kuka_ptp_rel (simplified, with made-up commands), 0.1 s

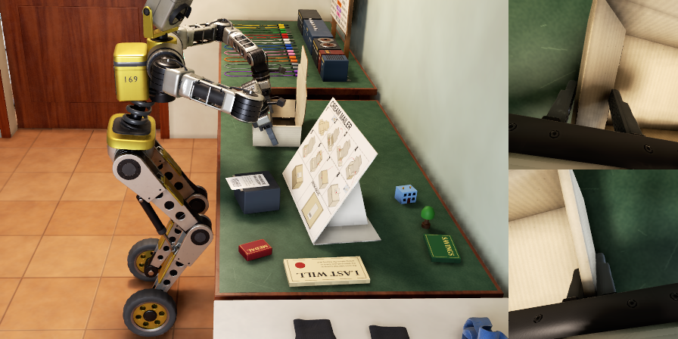R joints 80 39 -98 121 -129 83 -86, 426 -127 22, 42 -6 -91, -13 -99 0, 9. L joints 88 42 -97 113 72 -69 66, 448 112 54, 27 -15 -95, -16 -98 11, 46. Torso joints 328. Base. Camera 55 -2137 915, 13 89 -44, 99 -14 3

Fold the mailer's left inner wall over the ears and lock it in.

R: GRIP(7.0)
L: PTP_REL {A1 -0.34, A2 -0.84, A3 -1.25, A4 1.05, A5 -4.90, A6 -1.31, A7 3.38}
L: GRIP(45.9)
